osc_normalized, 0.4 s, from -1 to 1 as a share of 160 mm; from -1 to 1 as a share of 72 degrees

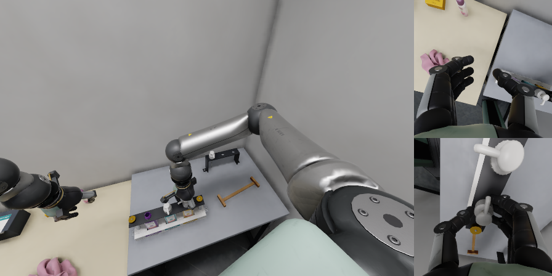R 453 -136 992, 0 0 -100, 99 16 0, 33, tips 0 -24 145, 23 18 146, 0 26 147, -23 18 146. L 579 206 1118, 35 -2 -94, 1 -100 3, 35, tips 0 28 144, 23 -25 147, 0 -25 146, -23 -25 146. Base. Camera 128 -43 1659, 64 -39 -66, -52 -86 0

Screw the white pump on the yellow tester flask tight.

[-0.001, -0.001, 0.028, -0.001, 0.001, -0.003, 0.26, 0.000, -0.043, 0.000, 0.000, 0.067, 0.007, 0.000, 0.034, 0.001, 0.000, 0.075, 0.006, 0.000, 0.000, 0.000, 0.000, 0.000, 0.000, 0.44, 0.000, 0.000, 0.000, 0.000, 0.000, 0.000, 0.000, 0.000, 0.000, 0.000, 0.000, 0.000, 0.000, 0.000, 0.000]
